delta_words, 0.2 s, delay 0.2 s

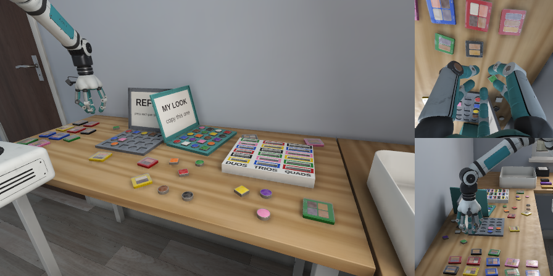R -514 229 941, 0 100 0, 92 0 39, 40, tips 0 -28 147, 26 -9 147, 16 23 147, -17 23 146, -26 -8 146. Base. Camera 333, -2 38 92, 100 4 0

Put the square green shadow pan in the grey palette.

R right 65 down 63 away 18 tipaway 0t500500500i500500500m500499500r500500500l500500500 B500500500
